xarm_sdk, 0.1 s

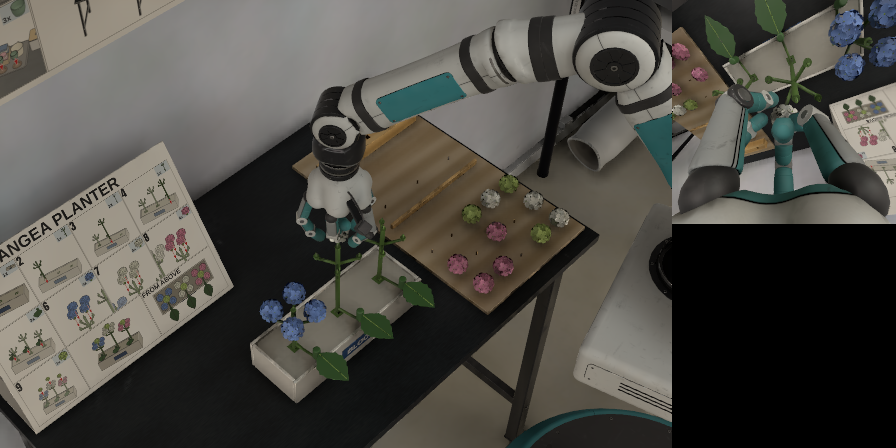R 583 154 227, -1 0 -100, 100 -6 -1, 35, tips 0 -24 147, -11 5 125, 18 25 147, 12 -18 99, -29 -9 147. Base. Camera 37 1121 1545, 32 -56 -76, -87 -49 0
arm.set_servo_cartesian([583.2, 154.1, 226.9, -179.6, 0.1, 86.4])
arm.set_gripper_position(189)
arm.move_thumb(0.0, -24.5, 146.7)
arm.move_index(-10.8, 4.5, 125.0)
arm.move_middle(17.5, 25.0, 146.5)
arm.move_ring(12.4, -17.8, 98.5)
arm.move_little(-28.6, -9.4, 147.0)
base.move(0.0, 0.0, 0.0)

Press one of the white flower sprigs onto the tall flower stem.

arm.set_servo_cartesian([582.9, 154.1, 232.7, -179.6, 0.1, 86.4])
arm.set_gripper_position(186)
arm.move_thumb(0.0, -24.4, 146.7)
arm.move_index(-11.4, 4.4, 124.6)
arm.move_middle(17.6, 25.2, 146.4)
arm.move_ring(11.8, -17.0, 101.1)
arm.move_little(-28.8, -9.5, 147.0)
base.move(0.0, -0.1, 0.0)
